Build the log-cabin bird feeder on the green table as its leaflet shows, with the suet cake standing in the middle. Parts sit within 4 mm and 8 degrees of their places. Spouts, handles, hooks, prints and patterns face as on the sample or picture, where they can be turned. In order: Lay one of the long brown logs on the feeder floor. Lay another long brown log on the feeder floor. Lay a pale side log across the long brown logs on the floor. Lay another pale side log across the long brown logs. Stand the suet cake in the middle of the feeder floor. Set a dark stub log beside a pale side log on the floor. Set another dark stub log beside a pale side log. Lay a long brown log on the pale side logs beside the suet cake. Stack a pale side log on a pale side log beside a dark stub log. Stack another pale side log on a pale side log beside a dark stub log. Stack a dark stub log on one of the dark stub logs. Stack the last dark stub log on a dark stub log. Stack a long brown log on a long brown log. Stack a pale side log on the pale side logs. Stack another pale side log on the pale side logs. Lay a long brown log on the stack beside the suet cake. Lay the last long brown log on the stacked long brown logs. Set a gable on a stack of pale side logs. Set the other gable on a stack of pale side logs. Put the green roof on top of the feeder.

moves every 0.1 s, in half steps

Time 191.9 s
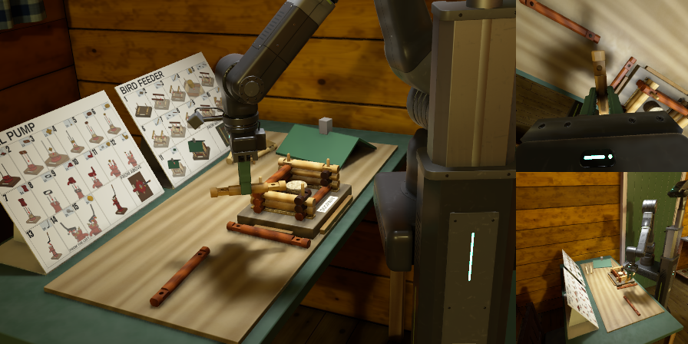C523 R489630541500600500491500600019e546498540

R534482552500536500500
R535484554500536500500
R537488553500538500500
R535492554500538500500
R535498554500534500500
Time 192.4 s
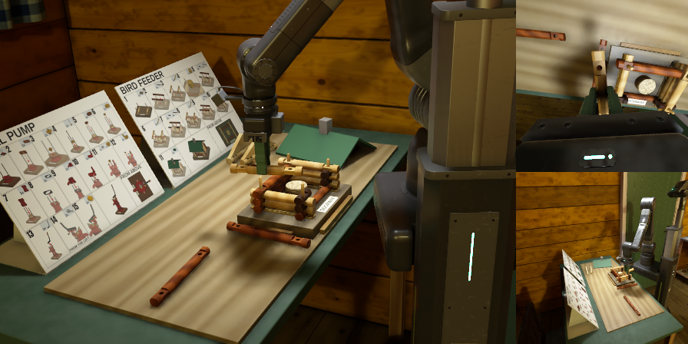C523 R498627556500600500527500596019e554494547

R535508554500532500500
R534518549502526499500
R525524534502516499500
R513526520500508500500
R507522509
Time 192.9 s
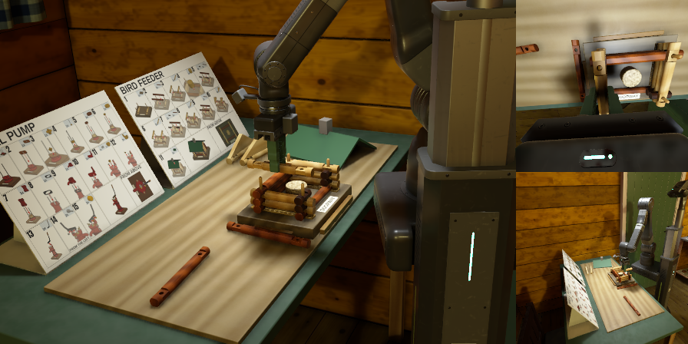C523 R505632566500600500546500589019e552495551

R504512505
R503504500
hold
hold
hold
R501506502
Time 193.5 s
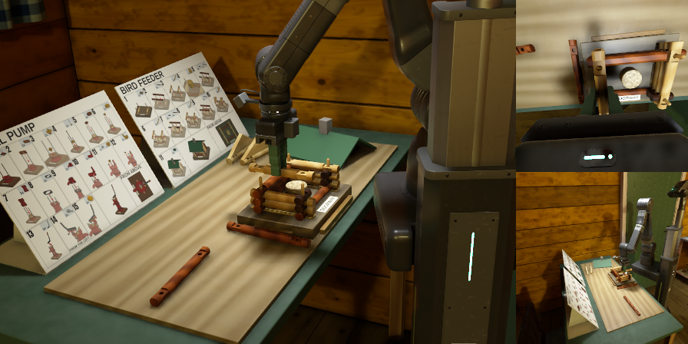C523 R506634567500600500546500589019e550495551

R501514502
R500518500
R503520500
R503524500
R501528502
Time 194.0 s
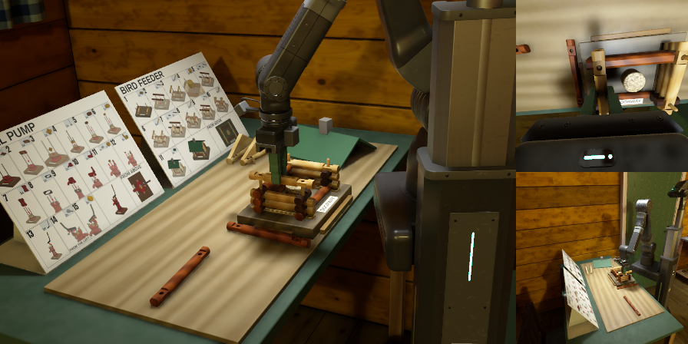C523 R506639567500600500546500589019e544498551

R501526502
R503520500
R503514500
R501508502
R501504502
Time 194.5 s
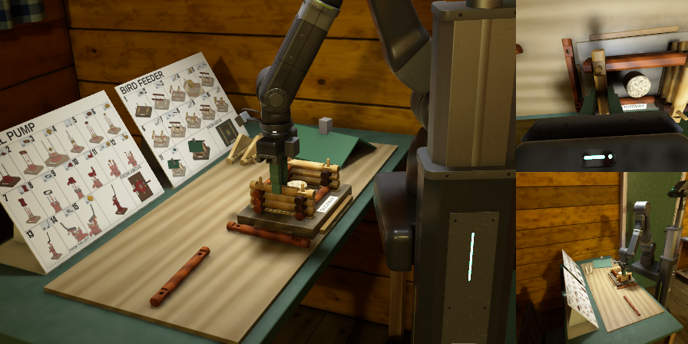C523 R506644567500600500546500589019e539501551

hold
hold
R501500502501500502521
hold
hold
hold
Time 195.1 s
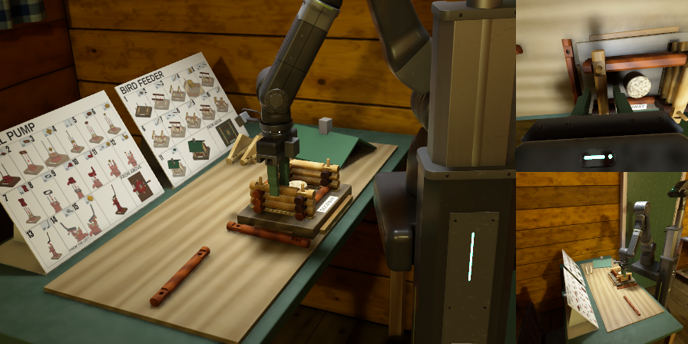C523 R505644567500600500546500589040e539501551

hold
hold
R502492499
R502476499
R493460491500504500500
R478448476500514500500
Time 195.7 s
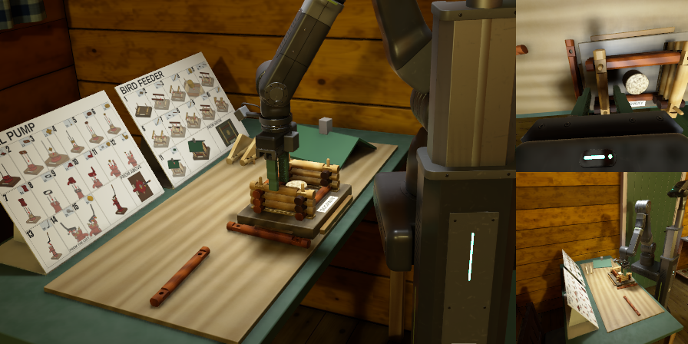C523 R505640566500600500547500588040e544498551

R466452463500524500500
R461468457500532500500
R459482456500536500500
R459490456500536500500
R459494456498536501500
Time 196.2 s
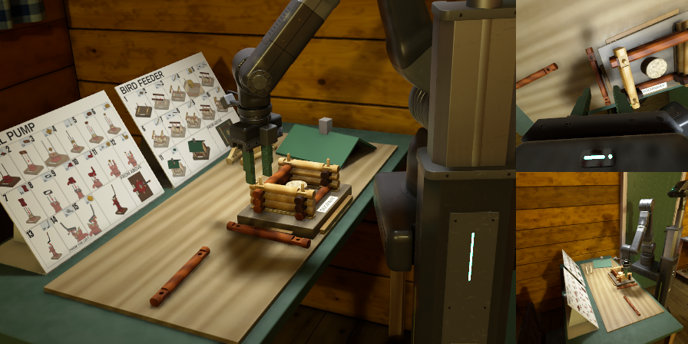C523 R494632554500600501571499570040e546497545

R459496456498538501500
R459498456498538501500
R459502456500538500500
R458504457500536500500
R458508457498536501500
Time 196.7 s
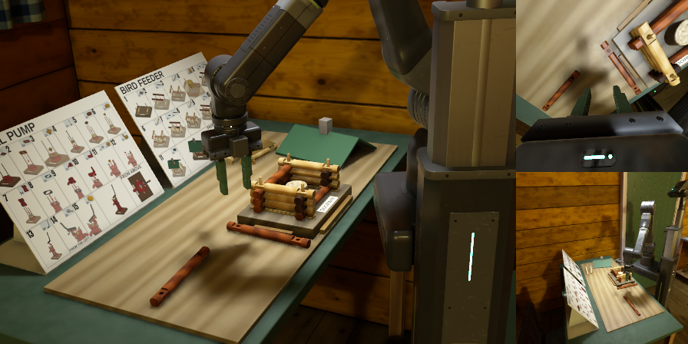C523 R482632541500600501591499541040e540501539

R459510456498538501500
R459510456498538501500
R461512457500536500500
R461514457500536500500
R461516457498538501500
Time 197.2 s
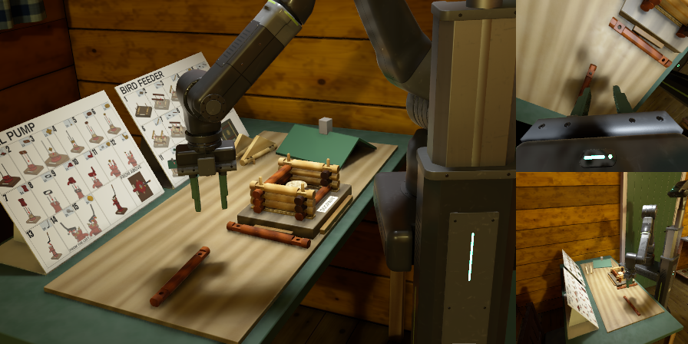C523 R470635529501600501600499506040e531507532

R462520459498538501500
R463524460498536501500
R463526460500536500500
R464532462500534500500
R468540467498532501500
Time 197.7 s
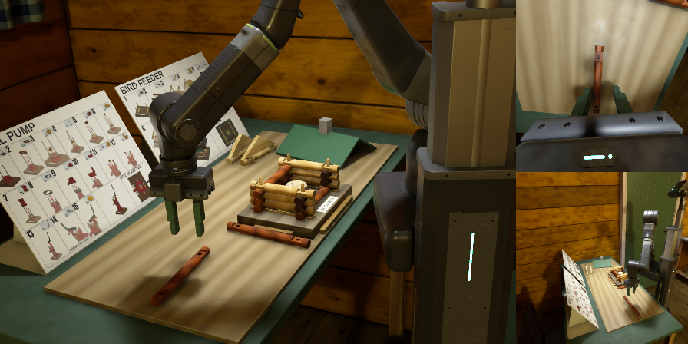C523 R459643517501600501596499471040e522516525

R474540474500524503500
R485536484501512502500
R493528491498504501500
R499518498
R501506502
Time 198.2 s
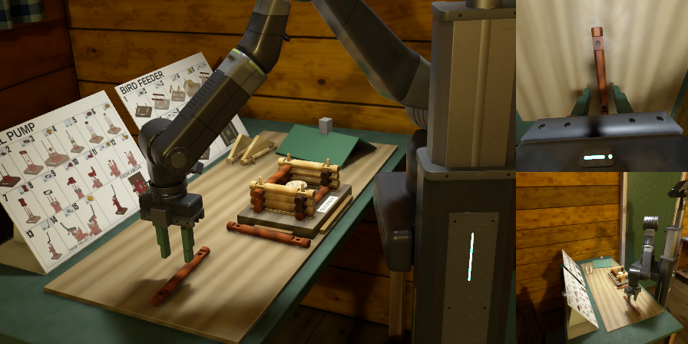C523 R455652513500600500591500460040e516524521

R501502502500500500500
hold
hold
hold
R503508500
R503520500
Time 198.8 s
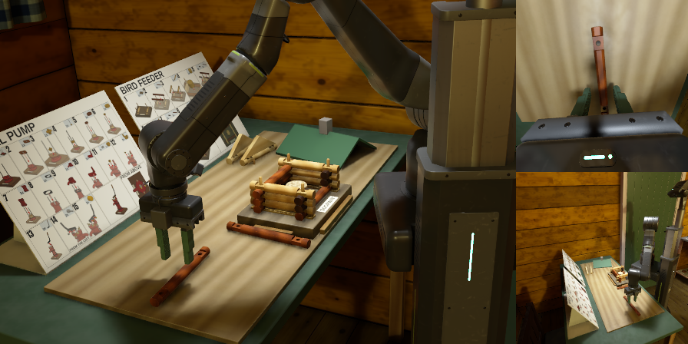C523 R455653512500600500591500460040e515524520

R501532502
R501536502
R501530502
R501520502
R503512500
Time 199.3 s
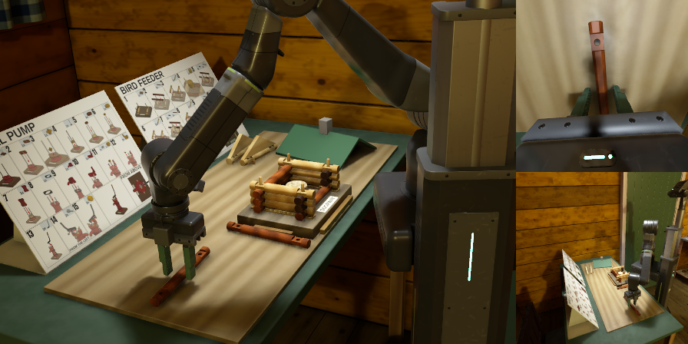C523 R455662512500600500591500460040e511529519

R503508500
hold
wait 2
R501498502500500500476
hold
hold
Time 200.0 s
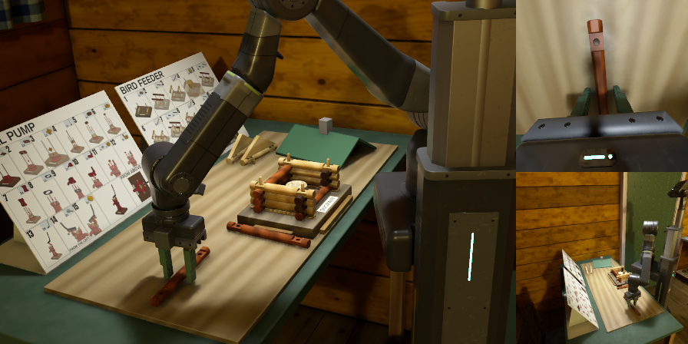C523 R455663512500600500591500460029e511530518

hold
hold
hold
R501490502500500500496
R502478503
R512460511
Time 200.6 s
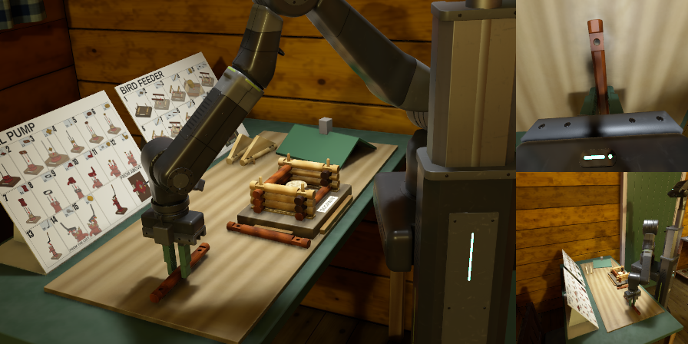C523 R455660513500600500591500460019e512529519

R528440526
R547434539500502500500
R561440551
R569450560500502500500
R572456565
